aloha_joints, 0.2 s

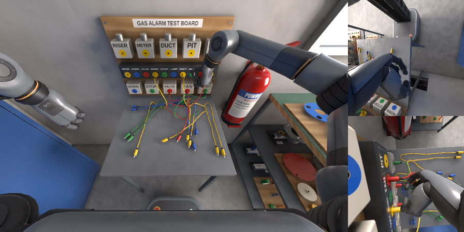R joints 82 60 -71 79 -79 71 -13, 663 -100 948, 57 63 -53, -36 -39 -85, 8, tips 17 30 108, 26 65 109, 6 44 75, -13 40 66. L joints 59 130 -63 125 -59 64 52, 408 372 955, 62 30 -72, 44 63 64, 7, tips 17 -30 107, 25 -63 108, 6 -44 75, -13 -40 67. Torso joints 531. Base. Head 0 50. Camera 128 0 1282, 65 0 -76, 0 -100 0
[1.038, 2.262, -1.104, 2.179, -1.033, 1.110, 0.916, 0.07, 0.017, -0.030, 0.107, 0.025, -0.063, 0.108, 0.006, -0.044, 0.075, -0.013, -0.040, 0.067, 1.428, 1.052, -1.245, 1.377, -1.387, 1.243, -0.227, 0.08, 0.017, 0.030, 0.108, 0.026, 0.065, 0.109, 0.006, 0.044, 0.075, -0.013, 0.040, 0.066, 0.531, 0.000, 0.000, 0.000, -0.001, 0.869]

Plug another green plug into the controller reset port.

[1.038, 2.264, -1.104, 2.181, -1.032, 1.110, 0.916, 0.07, 0.017, -0.030, 0.108, 0.025, -0.063, 0.108, 0.006, -0.044, 0.075, -0.013, -0.040, 0.067, 1.419, 1.125, -1.229, 1.469, -1.379, 1.250, -0.202, 0.09, 0.017, 0.028, 0.108, 0.026, 0.066, 0.109, 0.006, 0.044, 0.074, -0.013, 0.040, 0.067, 0.531, 0.000, 0.000, 0.000, -0.002, 0.869]
